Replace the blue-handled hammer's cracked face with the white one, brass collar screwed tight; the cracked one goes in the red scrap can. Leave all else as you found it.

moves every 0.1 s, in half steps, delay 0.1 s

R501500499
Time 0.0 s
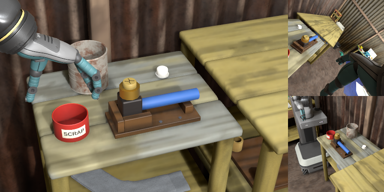C536 R469604392500600500598500519081t513490603i518589604m503590605e368547396

B505499504
B518497514
B533495526
B545494535
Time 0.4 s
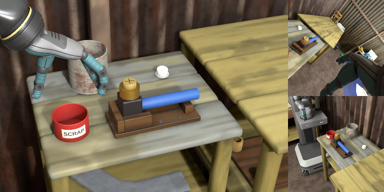C536 R474603395500600500598500522081t513490603i518589604m503590605e371547397

B551494540
B549494538
B539495531
B524497519
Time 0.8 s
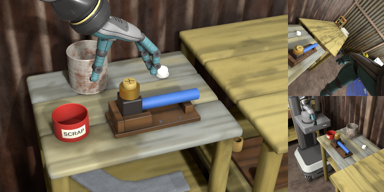C536 R495604410500600500595500533081t513490603i518589604m503590605e391547400

hold
hold
hold
hold
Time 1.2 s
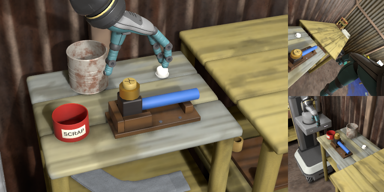C536 R497604413500600500594500535081t513490603i518589604m503590605e397547401

hold
hold
R501498499e500508500
Re497520500
Re497532500
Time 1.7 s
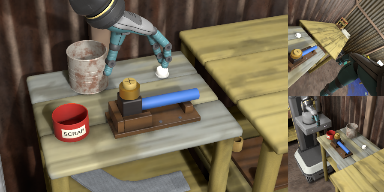C536 R497604413500600500594500535081t513490603i518589604m503590605e396547401

Re496538501
R501500501e497538500
Re497532500
hold
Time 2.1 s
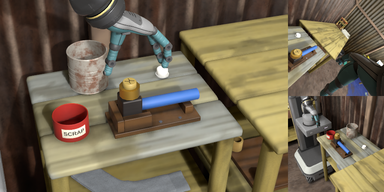C536 R498604413500600500594500534081t513490603i518589604m503590605e396552401

hold
hold
hold
R500508508500504500500t500504501i500497501m500496500
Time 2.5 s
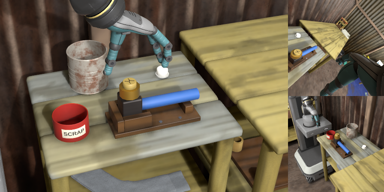C536 R498604413500600500594500535081t513490603i518589604m503590605e396554401

R500516520500510500500t500509501i500491501m500491500
R498528541500518500500t500511501i500489501m500488500
R497538558500528500500t500506500i500495500m500495500
R495546573500534500500t500504500i500497500m500495500
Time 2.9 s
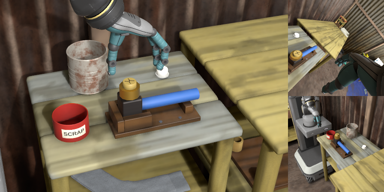C536 R497606417500600500596500529067t513499605i518579606m503580605e395554402

R495552582500538500500t500505500i500497500m500498500
R495554588500540500500t500515501i500490501m500494500
R495556590501540499500t500502500i500499500m500499500
R494558592501540499500t500497500
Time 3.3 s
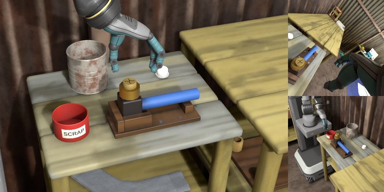C536 R496614429499600499600501509053t513508605i518573606m503575605e396554404

R494556589501540499500
R494554586501540499500
R495548579501538499500
R498538565501530499500
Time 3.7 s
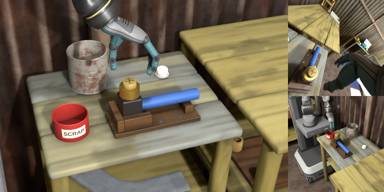C536 R495623443499600499599500487061t513503605i518576606m503576605e402554407

R499530548501526499500
R499518528501532499500
R500512514501546499500
R501508504501576499500
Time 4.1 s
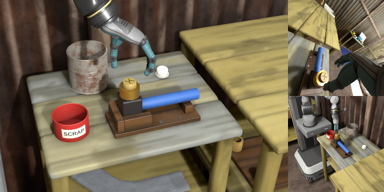C536 R495628451500600500596500471061t513503605i518576606m503576605e412555408

R501506501500604500500
R503506500500624500500
R501504499500634500500
R500506497497638500500
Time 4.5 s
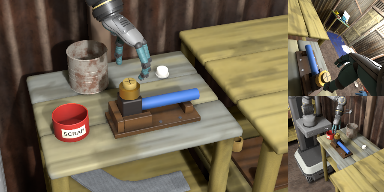C536 R495629452499600501566501425061t513503605i518576606m503576605e425558411

R499506499497640500500
R499506499496640501500
R499506499497636500500
R500504497497614500500e543556545
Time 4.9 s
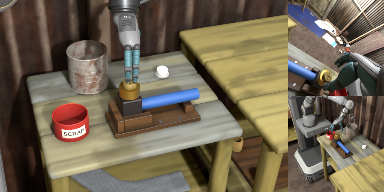C536 R495630452500600501506501400061t513503605i518576606m503576605e440568419

R500504497499586501500e523540539
R500502500499552501500
R500500500
R500500500500510500500
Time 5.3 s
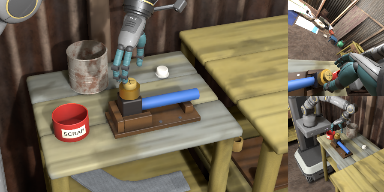C536 R495631451500600500452500412061t513503605i518576606m503576605e445576425

hold
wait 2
R500504497500506500500
R499510499500514500500
R497520500500526500500e501508510
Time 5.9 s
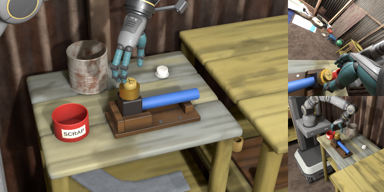C536 R495631452500600500450500414061t513503605i518576606m503576605e446576426

R496528498500534500500e501510516
R494536500500542500500e502512517
R497542500500546500500e507516516
R499542499500546500500e505518520
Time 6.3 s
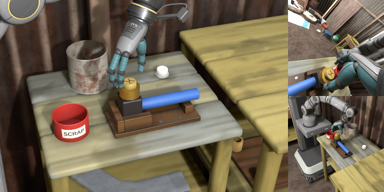C536 R494635451500600500436500423061t513503605i518576606m503576605e446578428

R500540500500542500500e498518527
R500532500500532500500e494516528
R501522499501522499500e492510524
R501512499
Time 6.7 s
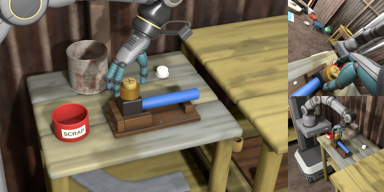C536 R494641452499600500421499438061t513503605i518576606m503576605e446581432

R501504499501506499500
hold
hold
hold
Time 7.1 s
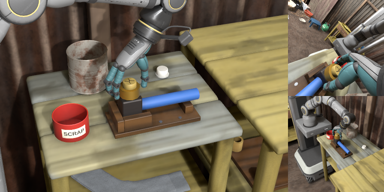C536 R494643452500600500417500444061t513503605i518576606m503576605e446581433

Rt500501500i500499500m500497500
Rt500506500i500493500m500492500
Rt500510500i500489500m500488500
Rt500510500i500490500m500488500
Rt500509500i500489500m500488500
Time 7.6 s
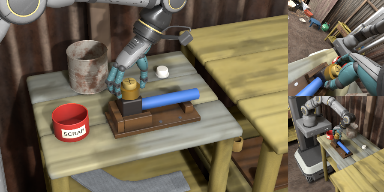C536 R494643452500600500417500444046t513510605i518568606m503567605e446581433

R500500500t500509500i500501500m500501500
R500500500t500507499i500495499m500498499
Rt502524494i499484496m500492497
R499500499499500501500t504538486i499472492m501484495
Rt503533489i499477494m501487496
R499498499500492500500t502529491i500480495m500489497
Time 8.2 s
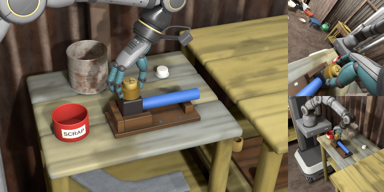C536 R494643452500600500417500444038t513514605i518565605m503564605e446581433

R499498499500482500500m500490497
R500498500500468500500t502530491
R500498500500458500500t502534488i499477493m501489496
R501498499500444500500t501538486i499474492m501487496
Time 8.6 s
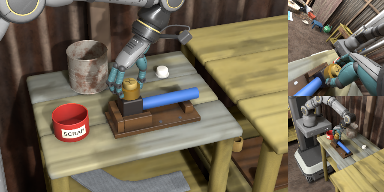C536 R493643452500600500421500438038t515514605i518565605m503563605e445581434

R501498499500428500500t500541483i499471491m501486496
R501498499500402500500
R501498499500380500500t499540483i499471490m501486495
R501498499500364500500
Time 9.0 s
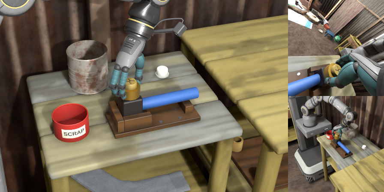C536 R493643452500600500448500415037t516515605i517565605m503563605e441577435

R501498499500358500500t500538485i501473492m501486496
R500498500500354500500i502472491
R500498500500354500500t502540483i501471491m501485495
R500498500499354499500t505540483i498472491m501485495
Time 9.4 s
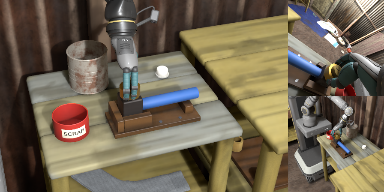C536 R494643451500600501520501402037t511514604i519565605m503564605e429567430

R499498501499354499500
R499498501500354500500
R497498500499358501500t508541483
R497498500500372500500
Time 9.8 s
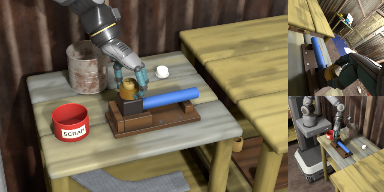C536 R494643452500600500584500446037t508514604i519564605m504564605e418558418

R497498500500386500500
R499498499500400500500t509541483
R501498499501412499500
R501498499501424499500
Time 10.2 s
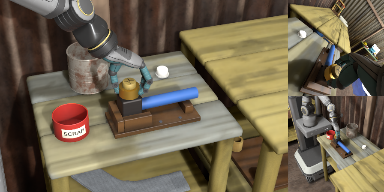C536 R493643452499600500600501509037t510514604i519564605m504564605e412555409

R501498499501434499500
R503498500500438500500
R503498500500436500500
R503498500501426501500
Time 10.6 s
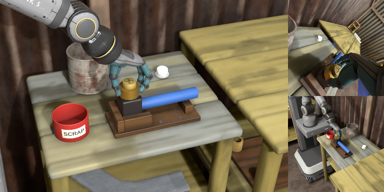C536 R493643451500600499588501547037t512515604i519565605m503564605e412555407

R501498501503416500500
R501498501504404502500
R503498503504386502500
R503498503504372502500
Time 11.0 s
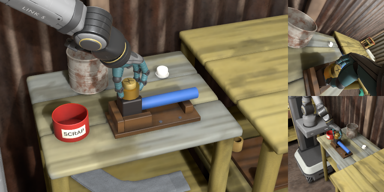C536 R493643451500600498561502579037t514515604i519565605m503564605e416556407

R501498501504360502500
R501498501504356502500
R500498500501356501500
R500498500501356501500
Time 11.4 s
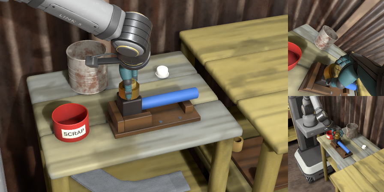C536 R494643452501600499493501600037t514514604i519565605m503563605e430561409

R500498500500356503500
R500498500500356503500
R501498499499356501500
R501498499500356500500
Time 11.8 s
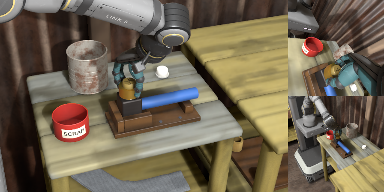C536 R494643452500600500424500565037t514514604i519565605m503563605e445571414

R501498499500356500500
R501498499501362501500
R500498500499382501500t504537486i498474492m501487496
R501498499499410501500t504540483i498471490m501486495
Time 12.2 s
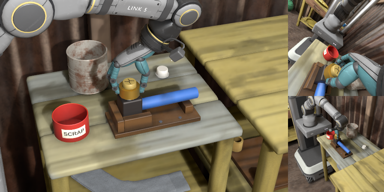C536 R494643452501600500400501492037t514515604i519565605m503564605e452580421

R501498499500444500500m501485495e500504508
R501498499500472500500t503537486i499474492m500487496
Rt503540483i500472490m500486495
Ri500471490m501485495
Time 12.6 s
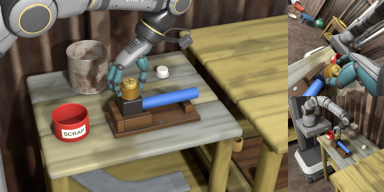C536 R494643452500600500411500454037t514514604i517565605m503564605e452582424

hold
hold
Rt502528491i498481495m500490497
Rt500507499i499495499m500498499
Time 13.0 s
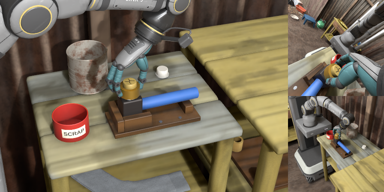C536 R494643452500600500412500453037t513514604i519565605m504564605e452582424

Rt500499500i500501500m500501500
Rt500499500i501501500m500501500
R500498500t501499500i501501500m500501500
Rt501498500i500502500m500502500
Rt500492500i500506500m500507500
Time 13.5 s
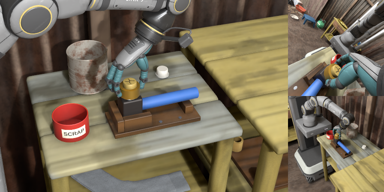C536 R494643452500600500412500453043t513512604i519568605m503566605e452582424

Rt500491500i499510500m500510500
Rt499494500i499506500m500507500
Rt499499500i499501500m500501500
Ri500497500
